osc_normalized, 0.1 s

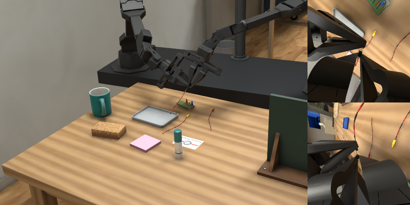R 447 21 112, -1 86 -52, 45 -46 -77, 4. L 474 38 127, 55 -32 -77, -4 91 -41, 6. Camera 1861 679 791, -78 -45 -43, -47 88 -7

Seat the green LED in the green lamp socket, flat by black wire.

[0.000, -0.006, 0.003, 0.002, 0.006, 0.002, 1.00, 0.000, 0.000, 0.000, -0.002, -0.003, 0.004, 1.00]
